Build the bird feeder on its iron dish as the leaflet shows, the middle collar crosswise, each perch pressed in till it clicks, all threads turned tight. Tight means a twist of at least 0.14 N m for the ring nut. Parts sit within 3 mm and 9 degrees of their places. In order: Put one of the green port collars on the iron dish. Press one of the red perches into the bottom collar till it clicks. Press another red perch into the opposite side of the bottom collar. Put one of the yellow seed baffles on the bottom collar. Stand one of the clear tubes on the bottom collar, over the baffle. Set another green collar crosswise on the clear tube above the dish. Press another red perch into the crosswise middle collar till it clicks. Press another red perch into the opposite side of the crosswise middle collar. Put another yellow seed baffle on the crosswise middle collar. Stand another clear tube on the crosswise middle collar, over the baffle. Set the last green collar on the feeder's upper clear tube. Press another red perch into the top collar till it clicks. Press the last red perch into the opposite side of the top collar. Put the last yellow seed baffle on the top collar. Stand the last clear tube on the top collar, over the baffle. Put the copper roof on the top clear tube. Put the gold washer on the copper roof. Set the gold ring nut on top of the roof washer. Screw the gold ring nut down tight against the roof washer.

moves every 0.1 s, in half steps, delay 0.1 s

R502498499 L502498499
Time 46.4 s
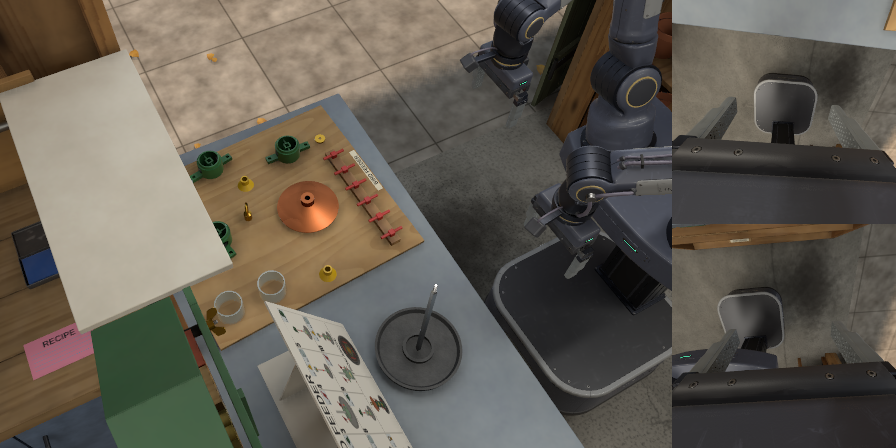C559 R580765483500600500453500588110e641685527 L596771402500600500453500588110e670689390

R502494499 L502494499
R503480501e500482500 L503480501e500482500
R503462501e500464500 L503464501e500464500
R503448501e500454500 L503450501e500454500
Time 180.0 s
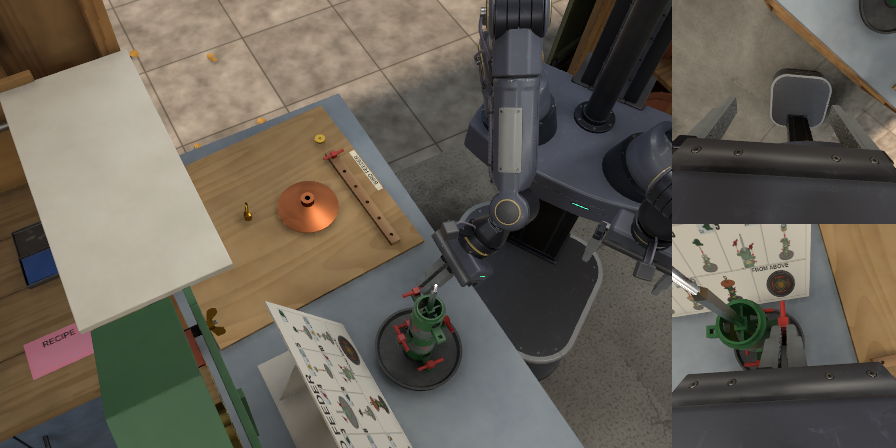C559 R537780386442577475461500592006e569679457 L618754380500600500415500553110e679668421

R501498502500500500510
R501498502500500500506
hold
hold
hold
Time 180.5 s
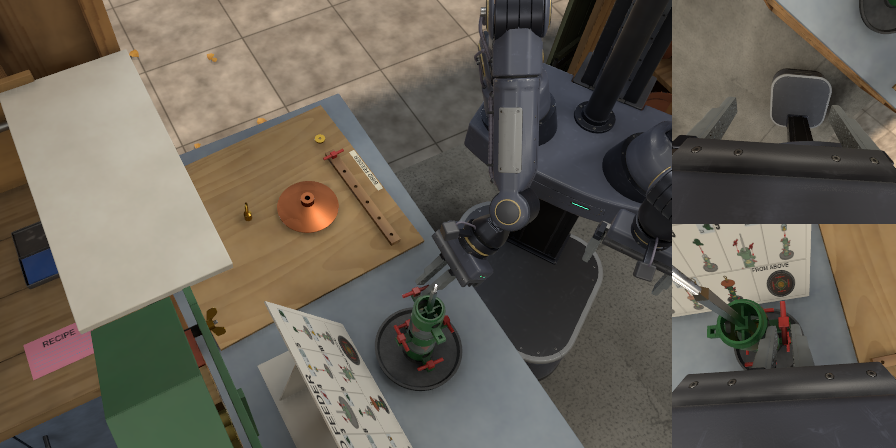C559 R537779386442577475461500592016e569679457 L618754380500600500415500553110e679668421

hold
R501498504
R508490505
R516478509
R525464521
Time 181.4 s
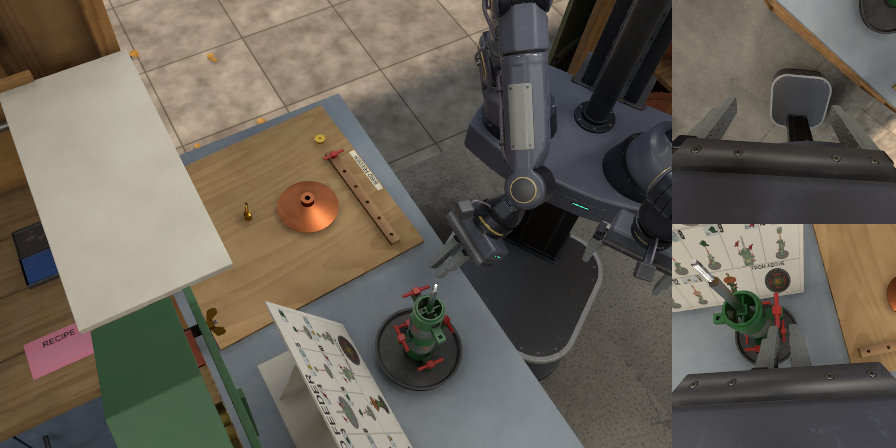C559 R543771393442578475460500592012e570674466 L618754380500600500415500553110e679668421

R475526591506498487500
R465538599506498487500
R462540604506498487500
R464538603508496486500
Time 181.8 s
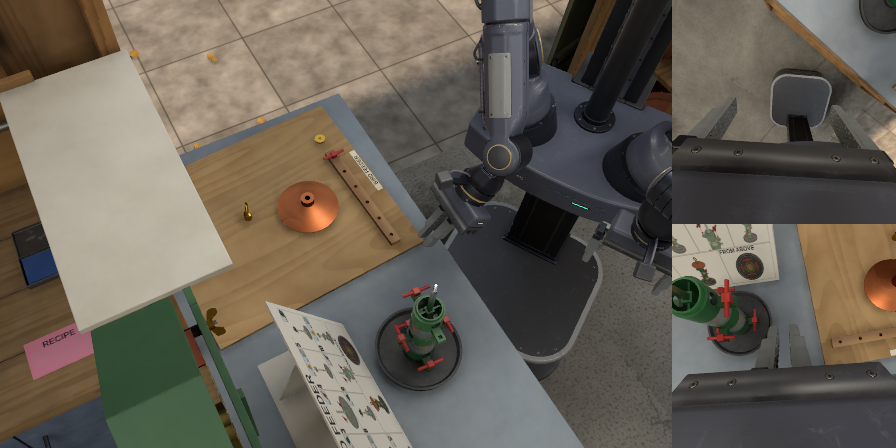C559 R538776411449583476459500591012e564670479 L618754380500600500415500553110e679668421

R464538603508496486500
R464538601505498490500
R464538601503498492500
R462538604502496495500
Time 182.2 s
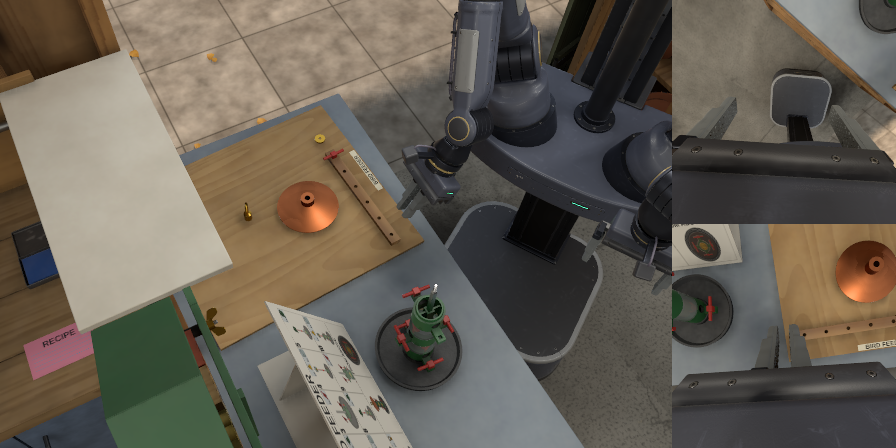C559 R531784432457588479456500590012e559669491 L618754380500600500415500553110e679668421

R462538602
R465534593499498503500
R468530585500498504500e473510530
R470528578498498507500e465514532
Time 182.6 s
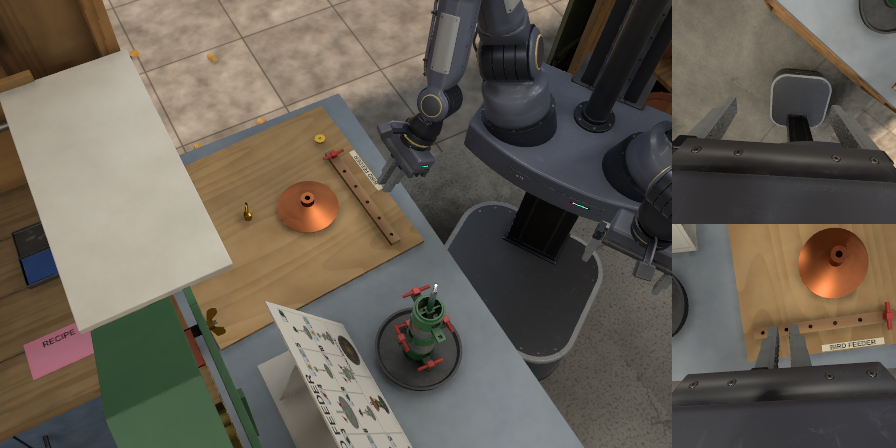C559 R522792453459589478454501589012e556669499 L618754380500600500415500553110e679668421

R470526573497498510500
R472524568495496510500
R469524572495496510500
R468528579493496511500
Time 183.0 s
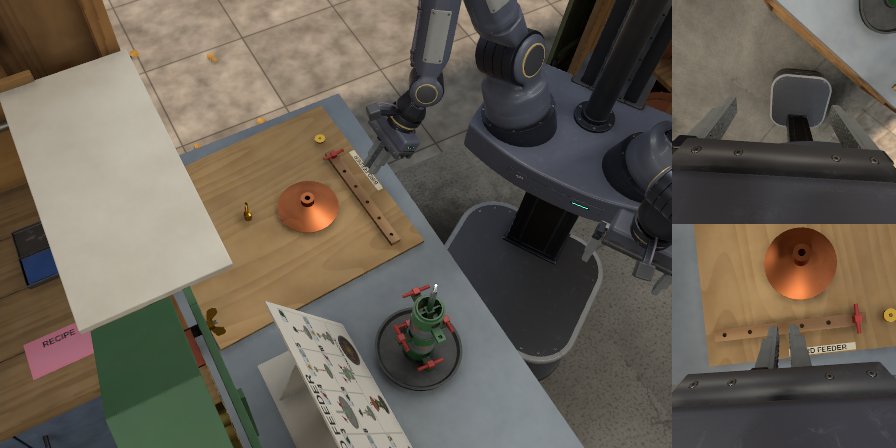C559 R516798469455586476453500588012e548673505 L618754380500600500415500553110e679668421

R464530586493498511500
R463532589492498512500
R464530586492496514500
R474534572495496510500
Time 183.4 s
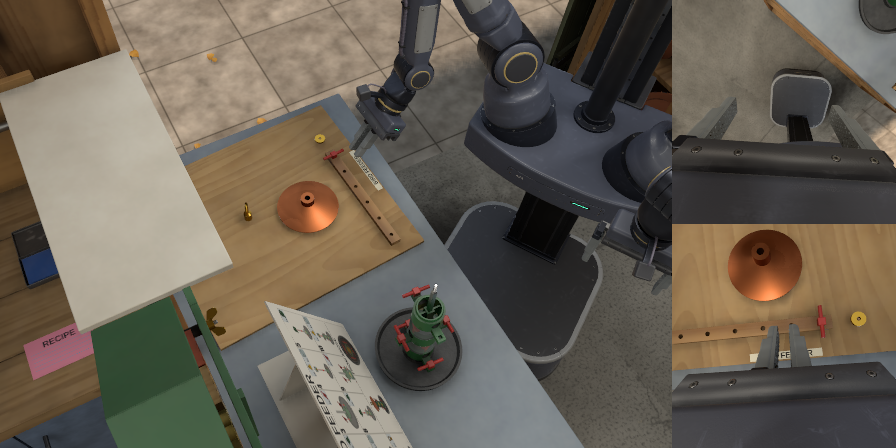C559 R508804486449581471451501587012e539679514 L618754380500600500415500553110e679668421

R480536555497498508500
R489534532
R497524514
R502514506501500502500
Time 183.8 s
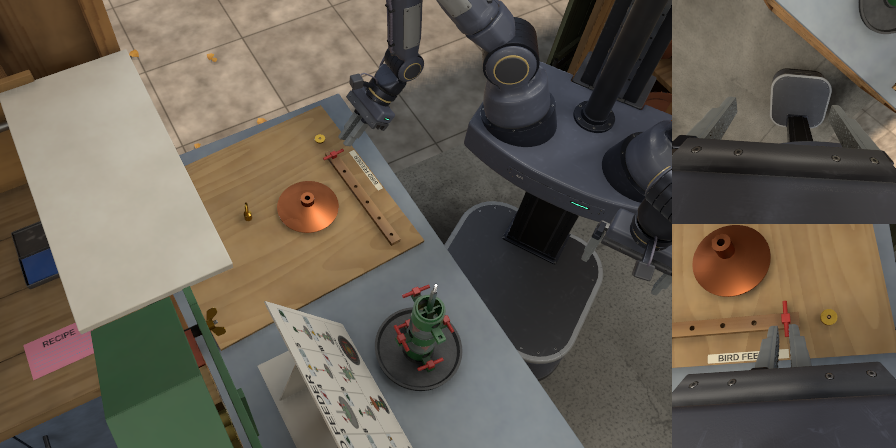C559 R503812497445577467449501586012e530688520 L618754380500600500415500553110e679668421

hold
hold
hold
R502498499
hold
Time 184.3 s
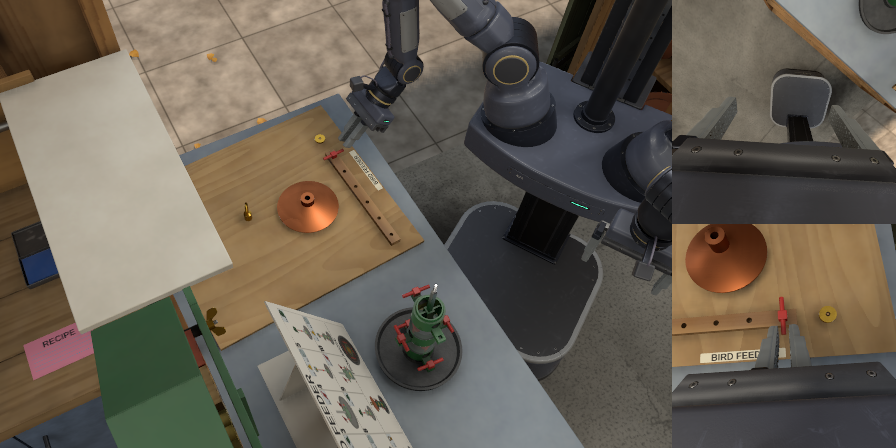C559 R503814498445577467450500586012e527691521 L618754380500600500415500553110e679668421

R496508495
R490516491
R488518490
R489516493
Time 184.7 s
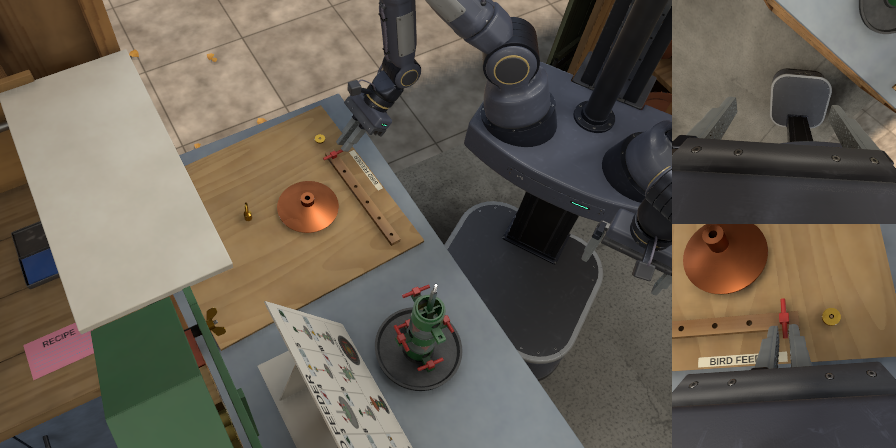C559 R502816496445577467449500586012e525693520 L618754380500600500415500553110e679668421

R492514495
R492512497
hold
hold
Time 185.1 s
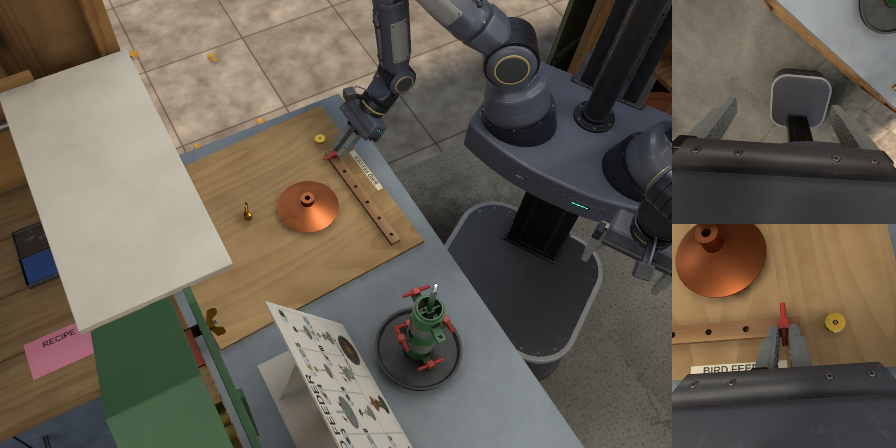C559 R500819495445577467449500586012e522696519 L618754380500600500415500553110e679668421

R503500501500500500488
hold
hold
hold
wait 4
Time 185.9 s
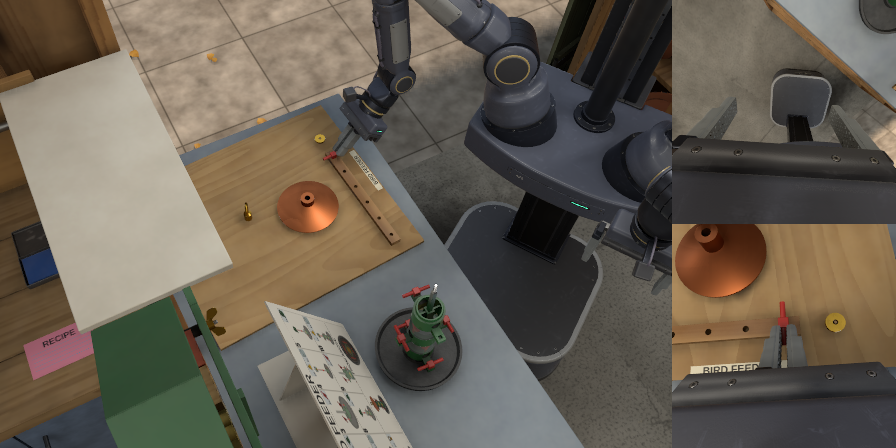C559 R500819495445577467449500586006e522697519 L618754380500600500415500553110e679668421

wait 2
R502486499 L514498492
R502472499 L528498483
R507452495502500499500 L546498470
R513440489502500495500 L559500458
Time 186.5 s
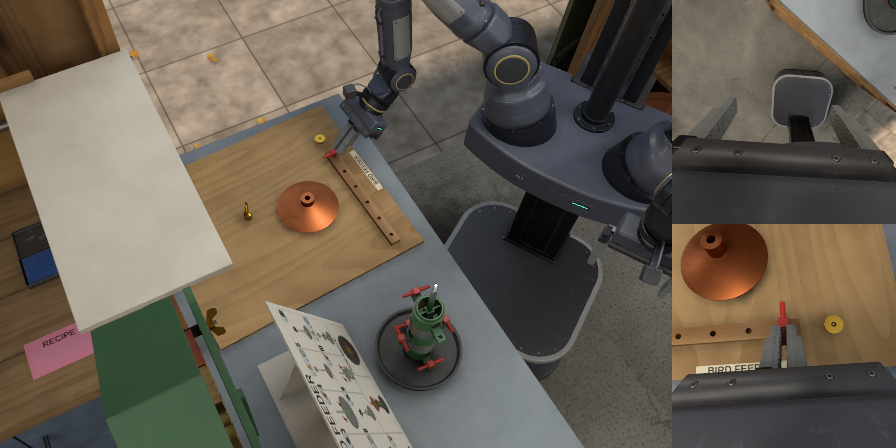C559 R500815495445577468449500586006e524694519 L621754378500600500415500553110e680668421

R528442468505502490500 L567500451
R543448450508502486500 L569500450
R551460438509502484500 L559498458
R554464434509502484500 L550498464
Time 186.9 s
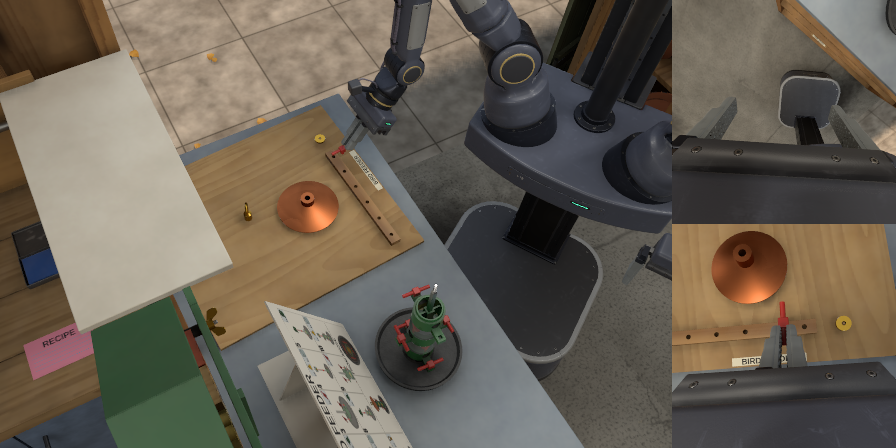C559 R506804487450582472451500587006e538680515 L634754368500600500415500553110e684669421

R552470433508502486500 L539498472
R548472435507502489500 L526500484
R543476439505504490500 L517500489
R542474435503504492500 L511498494
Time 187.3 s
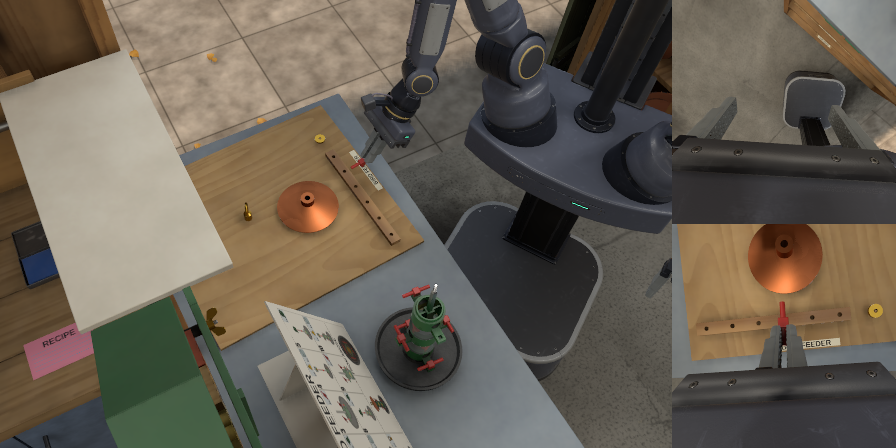C559 R516798473458588477452500588006e550672508 L641754363500600500415500553110e686669421

R543472426
R546470418499502498500
R546470412
R547468403497502503500
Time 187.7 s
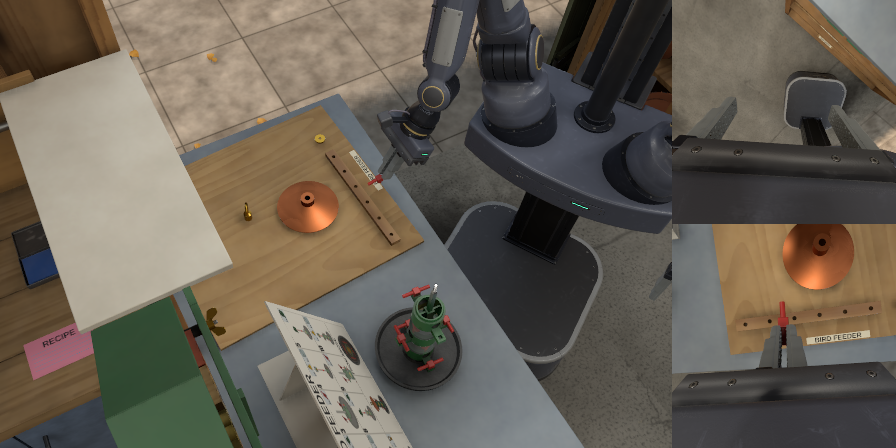C559 R525792458460589479454500589006e557669501 L642754362500600500415500553110e686669421

R547470403498502505500
R546468401496504506500
R546468401496504506500e515504449
R545468399494502507500
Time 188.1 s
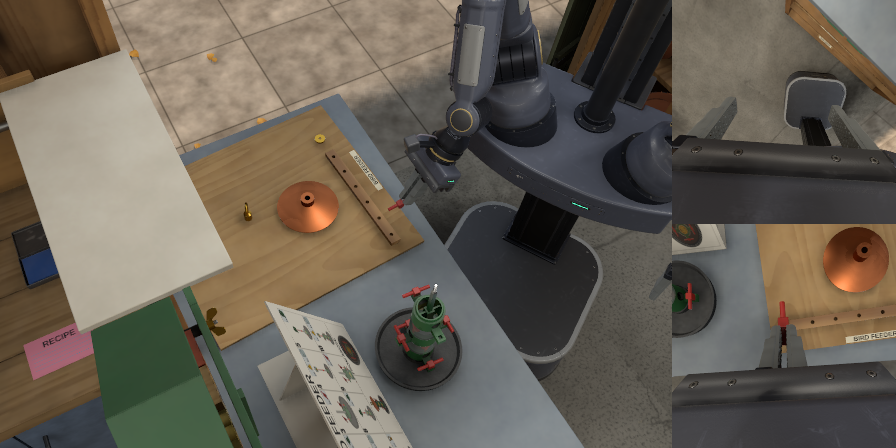C559 R535786437456587478456500590006e562668492 L642754362500600500415500553110e686669421

R545470399495502508500
R544470402497502508500
R544470402497502508500
R542468403496502506500
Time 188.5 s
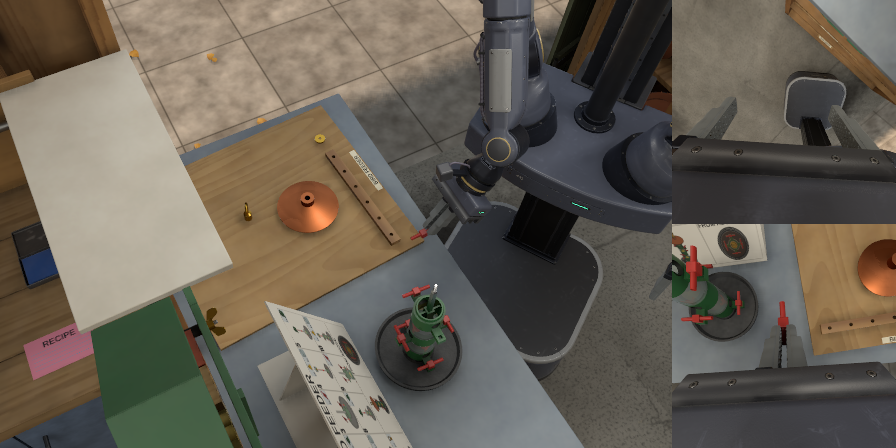C559 R544780416451584477457500590006e566669480 L642754362500600500415500553110e686669421

R544468402494502507500
R543468400495502508500
R543470400497502508500
R543470405497502508500
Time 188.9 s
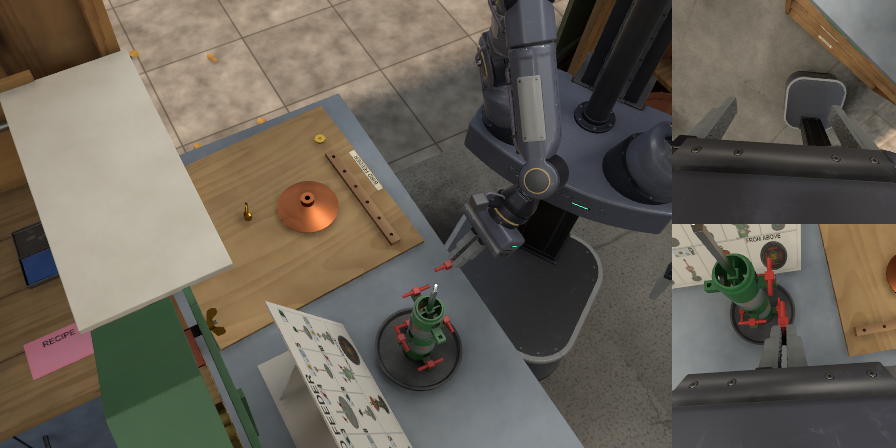C559 R553774395446581476459500591006e572673467 L642754362500600500415500553110e686669421

R540470408497502508500e538528443
R533476417496500506500e536528448
R510488426496500506500
R485500437
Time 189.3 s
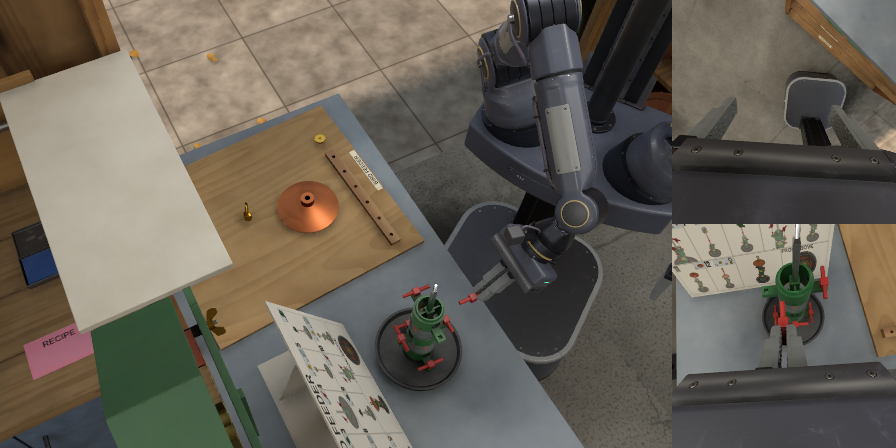C559 R561768376442578475460500592006e579679455 L642754362500600500415500553110e686669421

R461514455
R451522472498500501500
R448524481
R453520484
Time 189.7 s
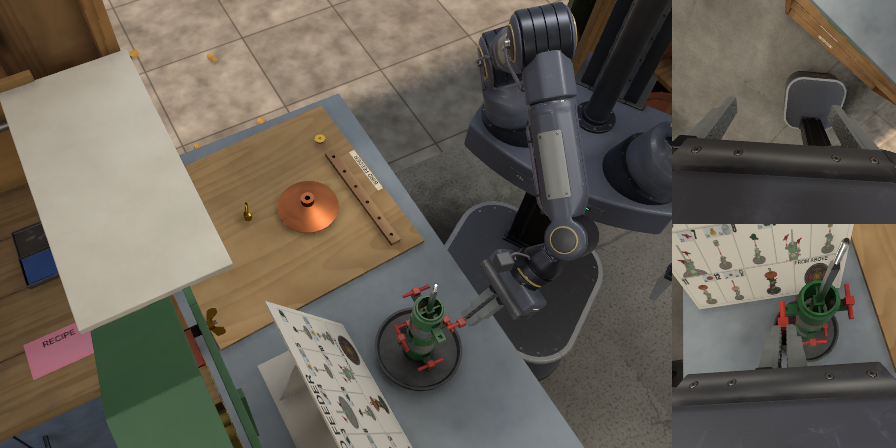C559 R553772367441577475461500592006e578685448 L642754362500600500415500553110e686669421

R465516487
R476510492
R489504498
hold
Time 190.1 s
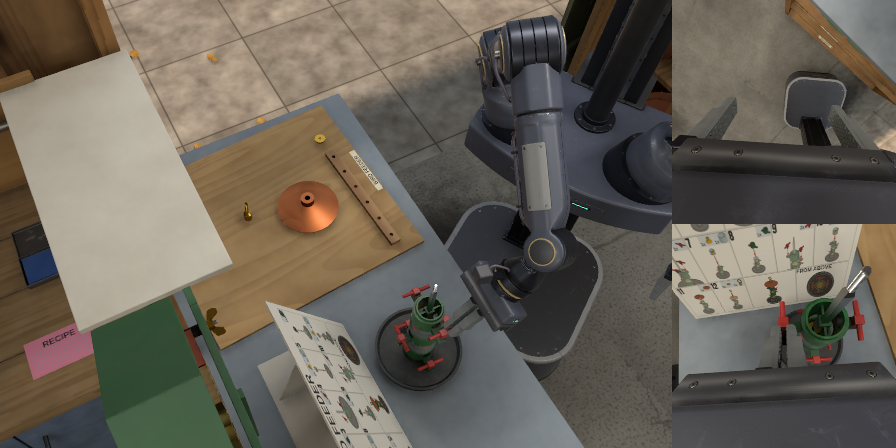C559 R547775364441577475461500592006e574688445 L642754362500600500415500553110e686669421

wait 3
L497498503
hold
L498498505
hold
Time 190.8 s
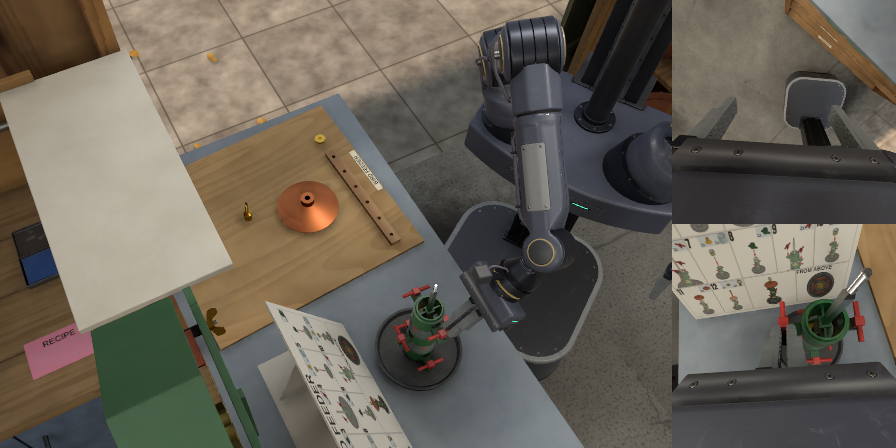C559 R547775364441577475461500592006e574688445 L642754362500600500415500553110e686669421

hold
R500504506500498500500
R500510511
R500514511502498499500
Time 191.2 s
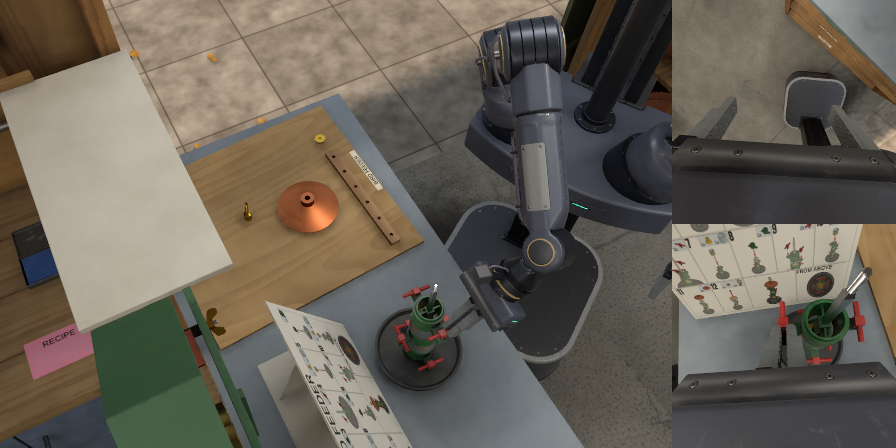C559 R547776364441577474460500592006e574688445 L642754362500600500415500553110e686669421

R500514506
R499516503500502500500
R498516501
R500514500
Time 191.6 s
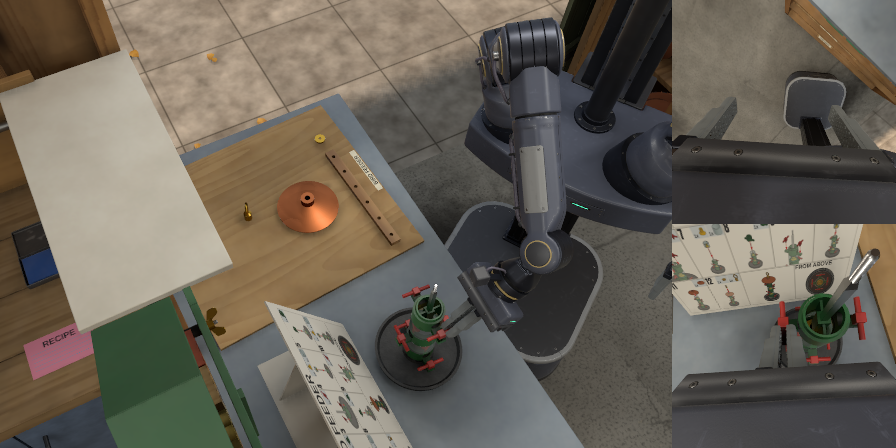C559 R547779365441577475460499592006e574689444 L642754362500600500415500553110e686669421

R501516502
R499516503
hold
R499510503
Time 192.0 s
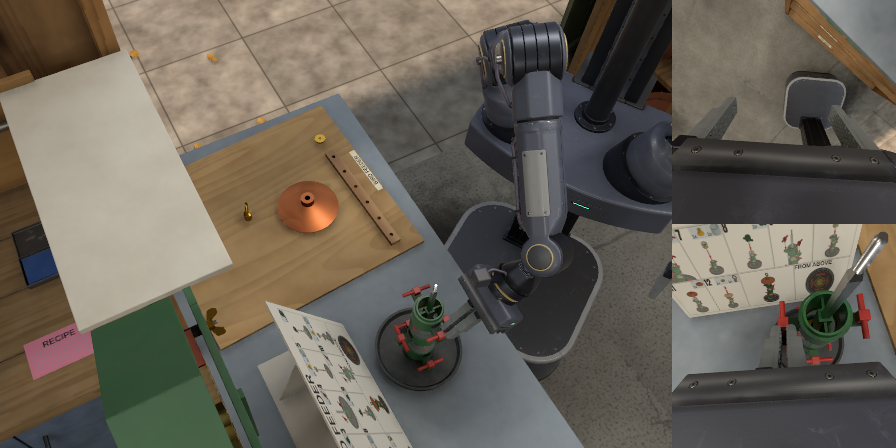C559 R547780365440576475461500592006e575690443 L642754362500600500415500553110e686669421

R499504503
R501500502
R501496502
hold
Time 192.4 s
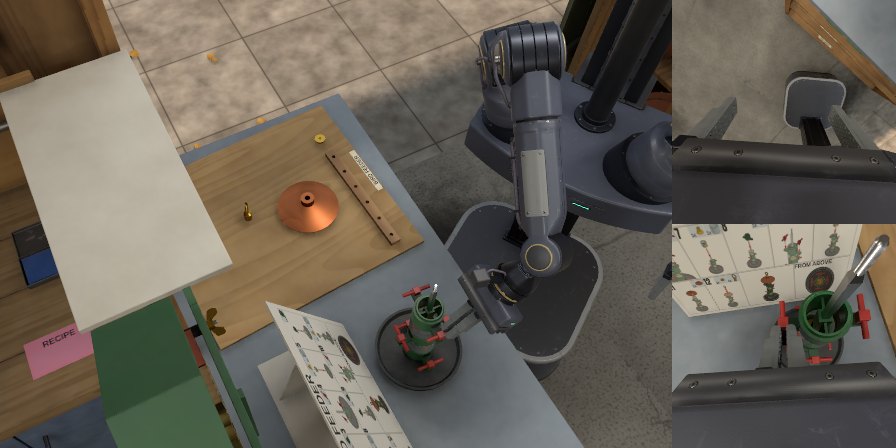C559 R547780365441577475460499592006e574690443 L642754362500600500415500553110e686669421

hold
hold
R499496503500500500510
R499496503500500500506
hold
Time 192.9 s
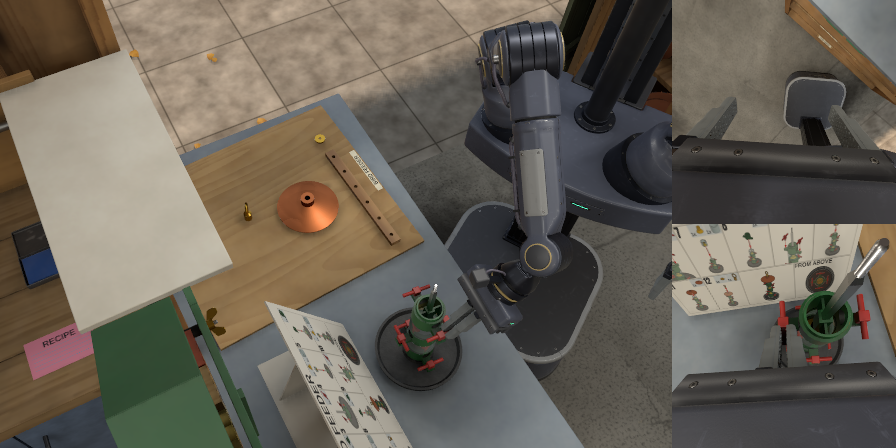C559 R547780365441577475460499592006e574690443 L642754362500600500415500553110e686669421

hold
hold
hold
R506494504
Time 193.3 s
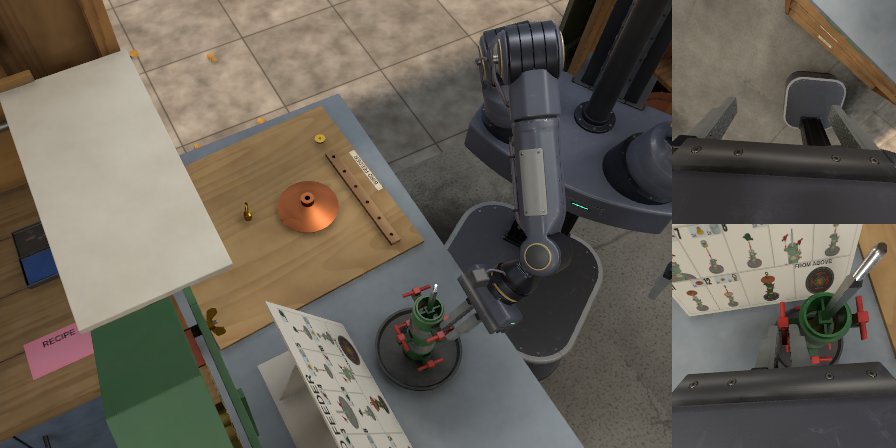C559 R547779365441577475460499592012e574689444 L642754362500600500415500553110e686669421

R514484508
R529470515e518482514
R544462520
R546462532500500500524
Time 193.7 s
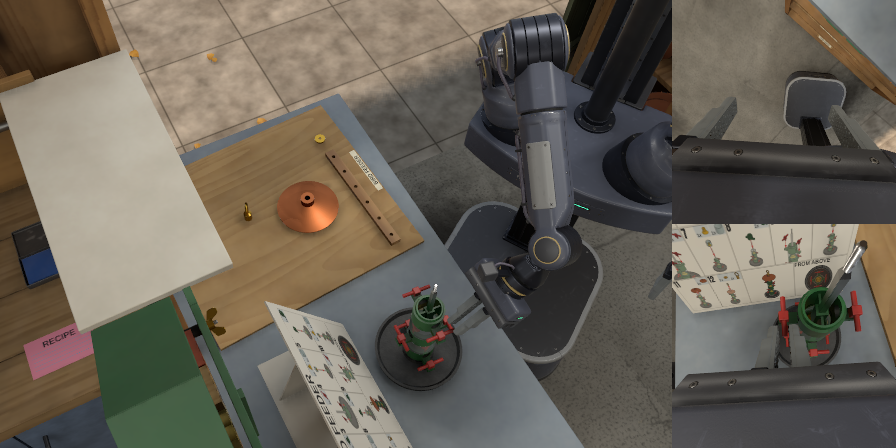C559 R551775366441577475460499592012e576687445 L642754362500600500415500553110e686669421

R536466544500502500500
R509480557
R478498566498502501500
R447514576
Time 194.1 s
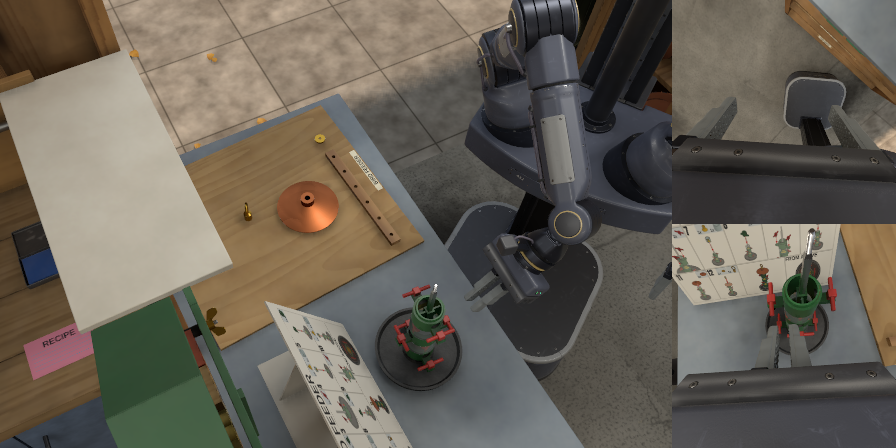C559 R556770376441577475461500592015e578681452 L642754362500600500415500553110e686669421

R434520581500504500500
R430520586e475478542
R429522589501504502500
R431522588
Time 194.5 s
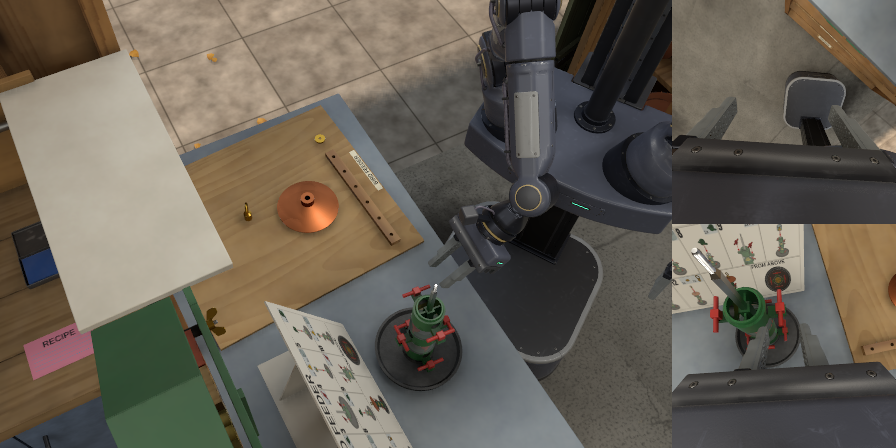C559 R542774392440577476463500593036e573675462 L642754362500600500415500553110e686669421

R427522590500504500500
R426520588
R430522586498502501500
R429524589499504503500
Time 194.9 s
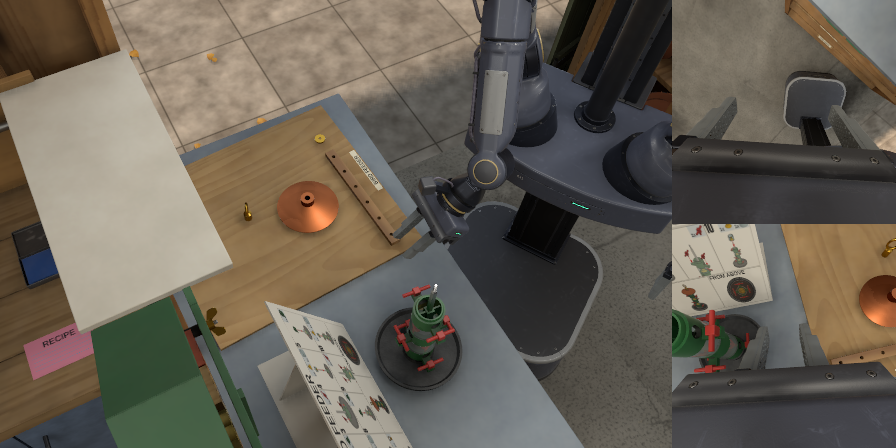C559 R527779410440576477464500593036e567672470 L642754362500600500415500553110e686669421

R430522591
R426522588
R426522586500504500500
R421524579
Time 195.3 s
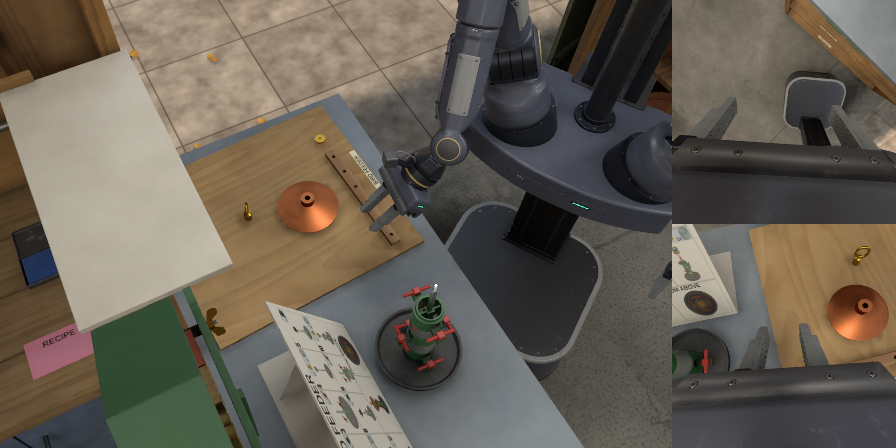C559 R512784428438576478466500594036e561671477 L642754362500600500415500553110e686669421

R416524572
R406524563501502502500
R404522551499502503500
R400524540498502501500
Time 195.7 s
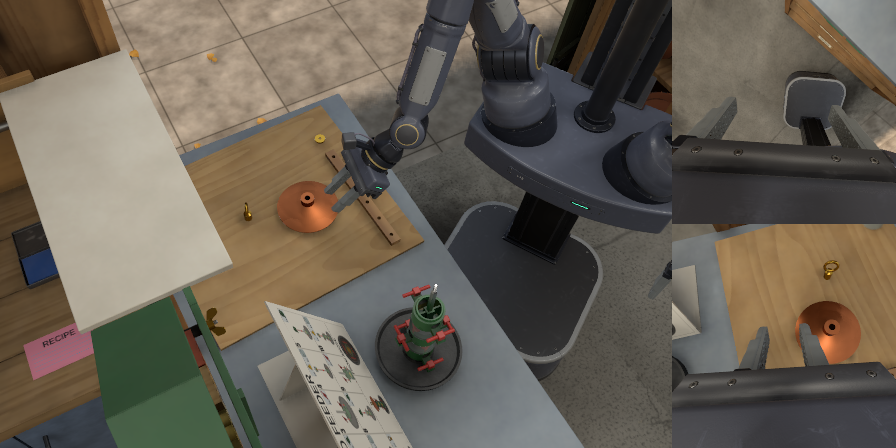C559 R493789442438575479468500595036e552674482 L642754362500600500415500553110e686669421

R396524531500502500500
R395522521
R391522518501502502500
R392522515
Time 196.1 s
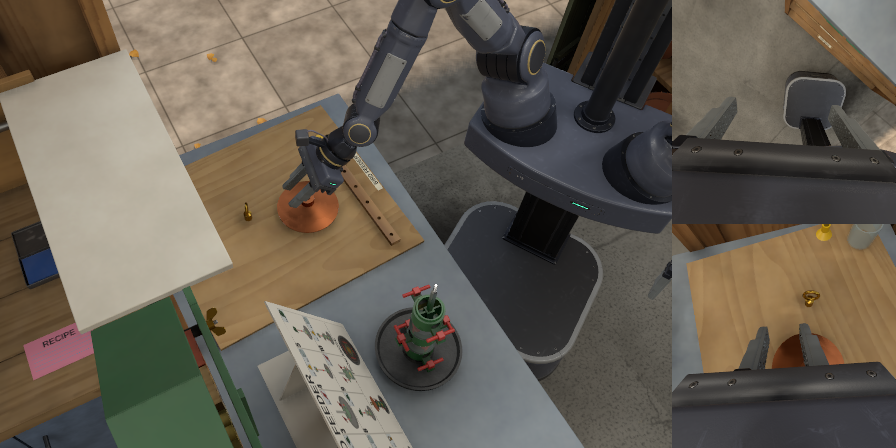C559 R471795447437575480469500595036e540681482 L642754362500600500415500553110e686669421

R391522516498502501500
R392520515
R394520514
R394520513499500503500
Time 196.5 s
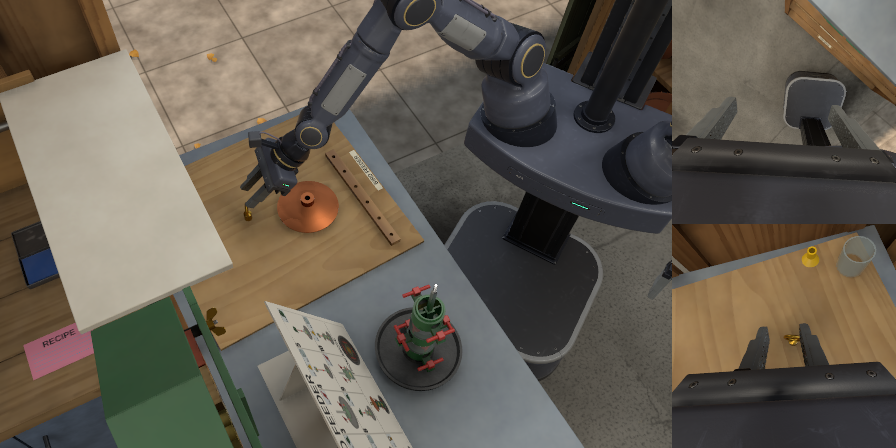C559 R448800451437575481471500596036e529691480 L642754362500600500415500553110e686669421

R394520513
R392520513499502503500
R394520513
R407522508
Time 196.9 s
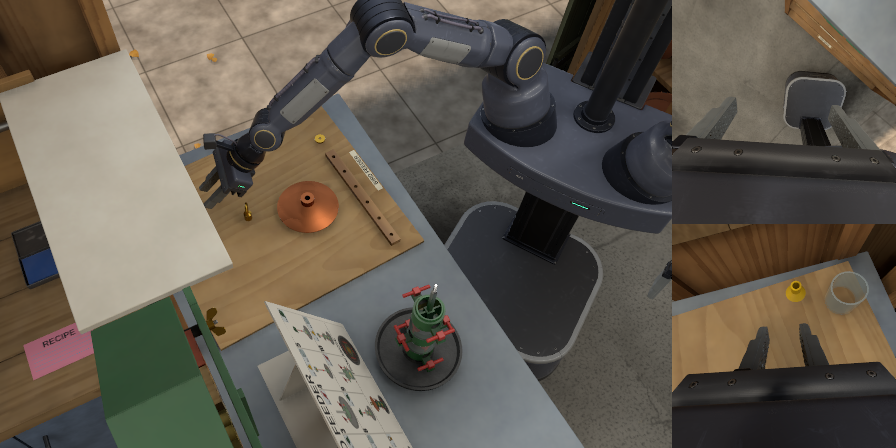C559 R425805454436575481471500596036e519705478 L641754362500600500415500553110e686669421

R421524506
R444522500
R466516496
R485510493
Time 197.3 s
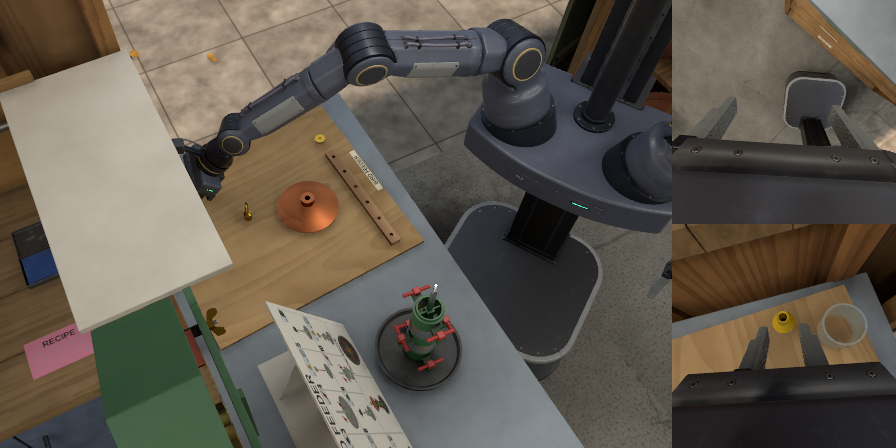C559 R410810455436575481471500596036e512721476 L641754362500600500415500553110e686669421

R496504495
hold
hold
hold
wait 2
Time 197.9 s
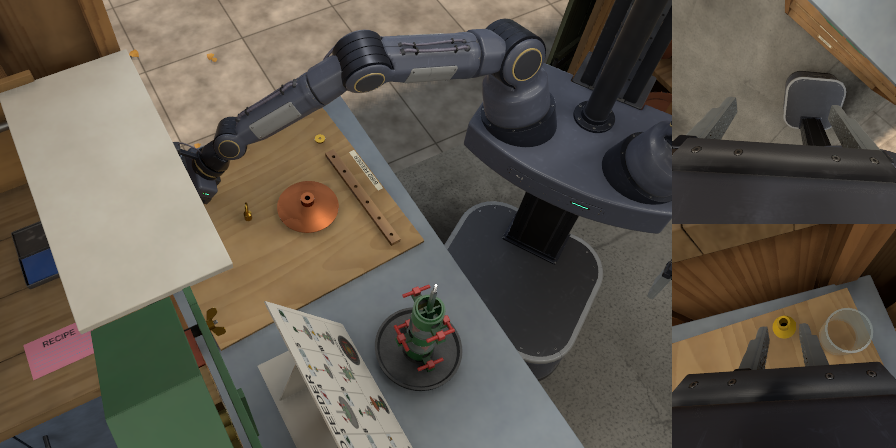C559 R408812454436574481471500596036e511725476 L641754362500600500415500553110e686669421

R504494499
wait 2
R503498501
hold
R498502501
R491510499
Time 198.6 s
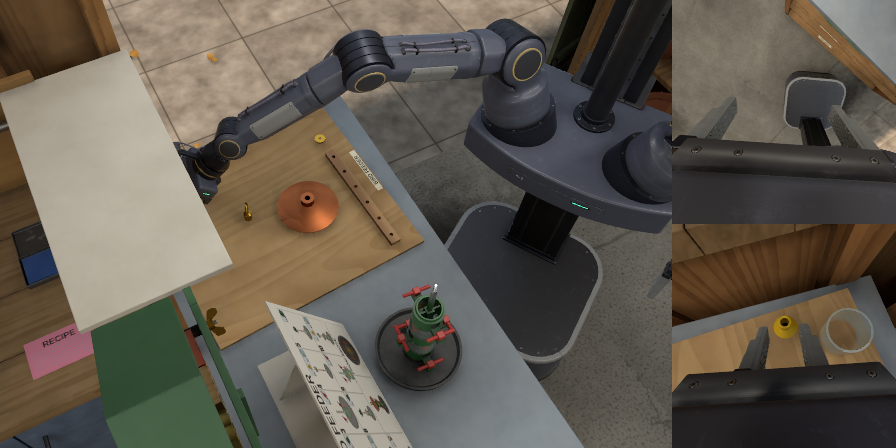C559 R409811454436574481471500596036e511725475 L641754362500600500415500553110e686669421

R481522496
R474532495
R476530494
R483520494
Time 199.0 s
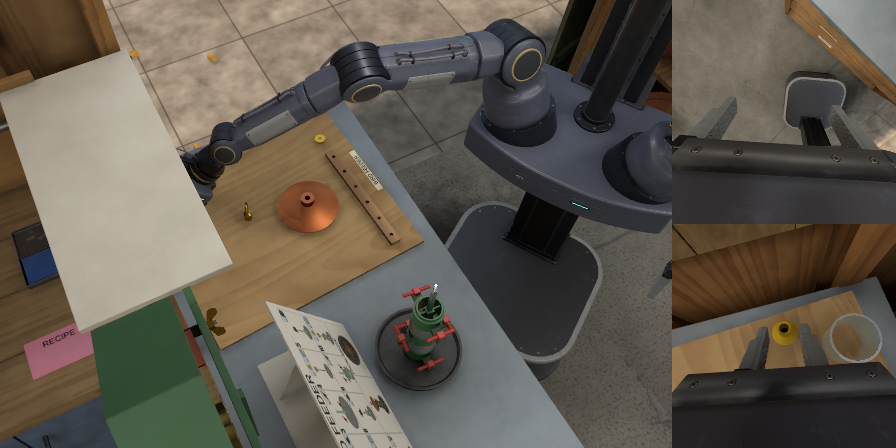C559 R405816453436575481472500596036e509733475 L641754362500600500415500553110e686669421

R490510497500502500464
R497504499
R500500500
hold
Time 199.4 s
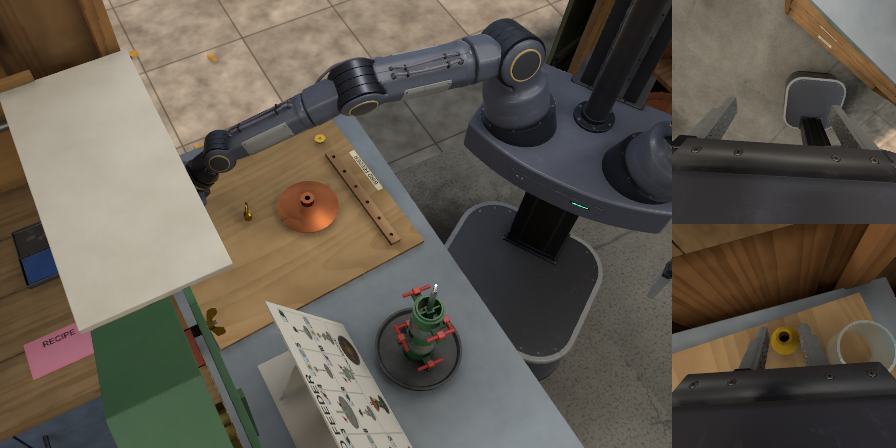C559 R402819452436575481472500596036e509740474 L641754362500600500415500553110e686669421

hold
hold
hold
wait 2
R503482501
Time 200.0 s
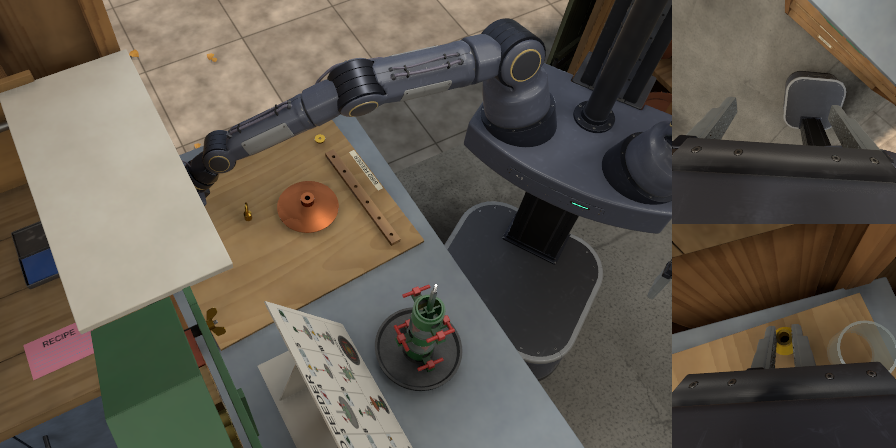C559 R402820452436575481472500596018e509741474 L641754362500600500415500553110e686669421

R504464500500498500500
R514440492500494500500e511446494
R529428485500490500500e518424491
R551430472500484500500e522406502
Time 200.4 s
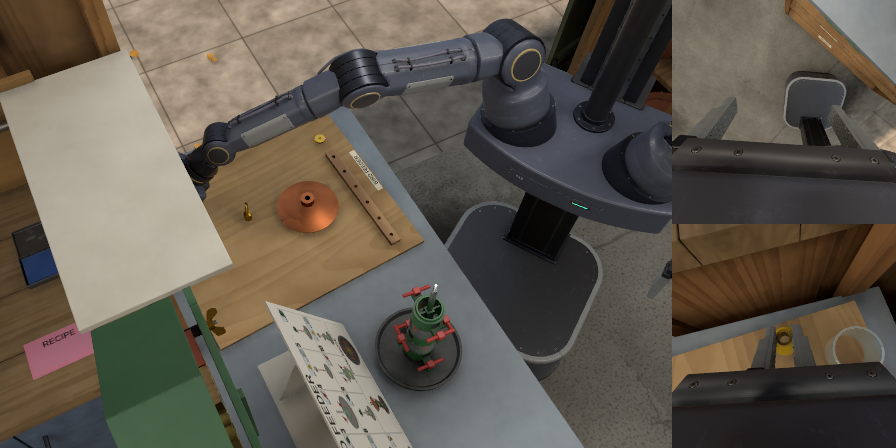C559 R403811451437575480470500595018e509735474 L641754363500600500415500553110e686669421

R572440458500476500500e525400516
R587448448500468500500e528404528
R594448443500464500500
R596450442499466498500
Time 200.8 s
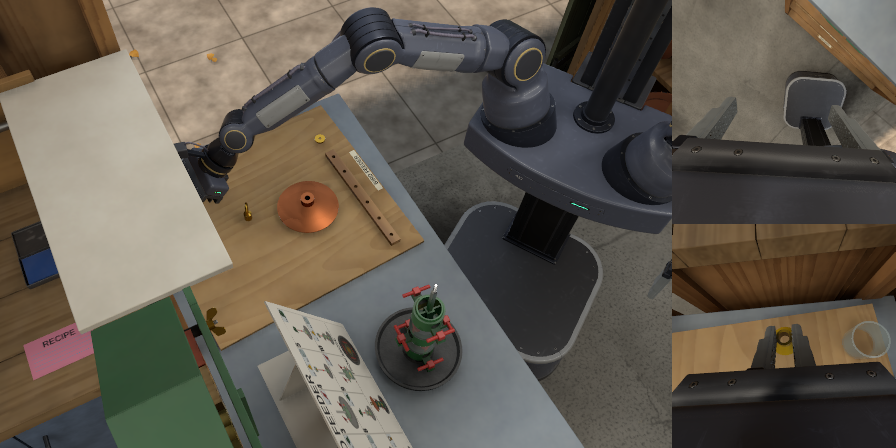C559 R418799442441574468453500588018e515714477 L641754362500600500415500553110e686669422

R596448442499466498500
R595450445500466500500
R595450445500466500500
R595450445500466500500
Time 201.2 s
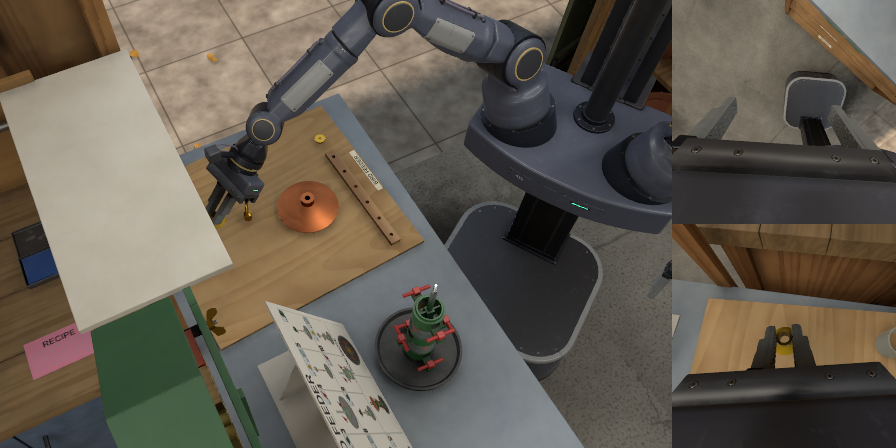C559 R438789430450574455433500574018e521699485 L641754362500600500415500553110e686669421

R596448444499466498500
R595450447499468498500
R597448446500470500500
R595450447500474500500
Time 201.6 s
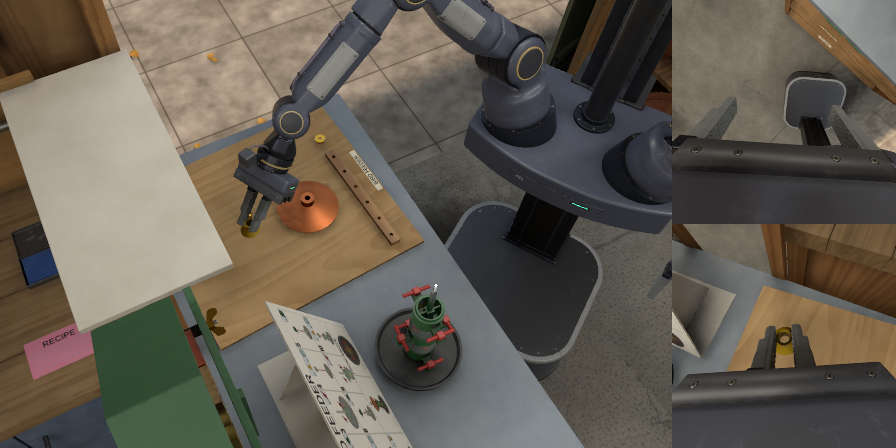C559 R458779418463574445417500556018e528689489 L641754362500600500415500553110e686669421

R593450447500478500500
R592450448499482498500
R592450450499484498500
R594448449500486500500e554464484
